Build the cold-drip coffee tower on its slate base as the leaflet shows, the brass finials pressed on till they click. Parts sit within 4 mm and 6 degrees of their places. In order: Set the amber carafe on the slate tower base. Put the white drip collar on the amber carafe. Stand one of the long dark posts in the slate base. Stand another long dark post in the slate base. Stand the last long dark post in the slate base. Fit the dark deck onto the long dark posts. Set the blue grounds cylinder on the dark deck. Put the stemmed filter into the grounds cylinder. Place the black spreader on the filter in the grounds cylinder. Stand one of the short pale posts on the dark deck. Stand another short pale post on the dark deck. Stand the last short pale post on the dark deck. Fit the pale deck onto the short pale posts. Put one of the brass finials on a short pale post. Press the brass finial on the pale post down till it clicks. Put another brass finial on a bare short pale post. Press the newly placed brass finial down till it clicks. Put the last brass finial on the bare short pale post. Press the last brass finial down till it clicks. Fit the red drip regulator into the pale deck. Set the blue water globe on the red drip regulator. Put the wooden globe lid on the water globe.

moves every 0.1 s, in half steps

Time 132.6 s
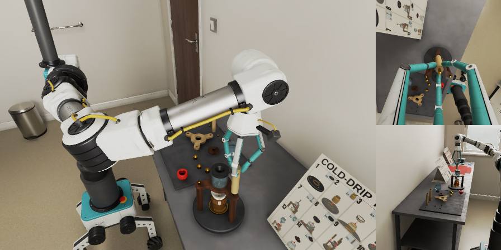C535 R532616361497600500400497490016t500489698i513508699m486509699e449568341

R497514500t500512496i476491491
R497514500
R496512502
R496512502
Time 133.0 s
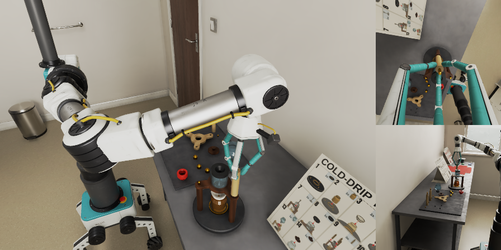C535 R532619361497600500401497491016t500489698i513509699m486509699e449569341

R496510502
hold
hold
hold
hold
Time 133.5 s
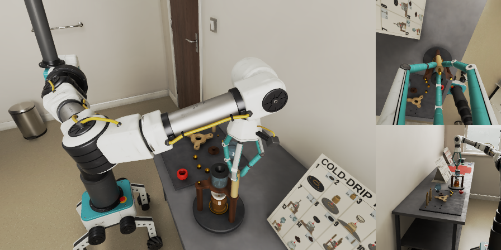C535 R531620361497600500401497491016t500489698i513509699m486509699e449569341

Rt500508498i484494494m516493494
Rt500502500i496498499m504498499
Rt500499500i501500500m499500500
Rt500499500i501501500m499501500
Rt500498500i501501500m499501500
Rt500498500i502501500m499501500
Rt500492500i505503500m495503500
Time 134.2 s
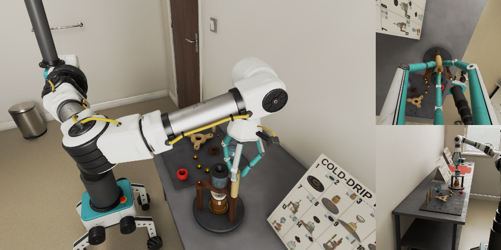C535 R531621361497600500401497491023t500485699i516510699m483510699e449569341

Ri504502500m496502500
Rt500494500m498501500
Ri501499500m500499500
R497492503t500496500i503501500m498501500
R497478503
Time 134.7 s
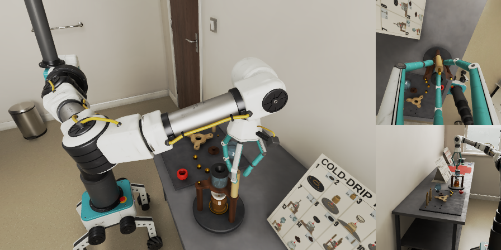C535 R531621361497600500401497491033t500477699i520512699m480512699e449569341

R497460503
R497432503m499500500
R496414505i499499500m500499500
R496410515t500505499i493496498m507496498
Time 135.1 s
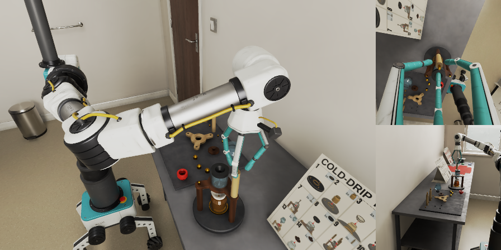C535 R532613361497600500401497490038t500475699i522513699m478513699e450567342

R496422533t500502500i499499500m502499500
R495448566t500505499i493496498m507496498e519476521
R494476597500500500500t500498501i503501501m497501501e523484522
R494502623t500498501e525488523
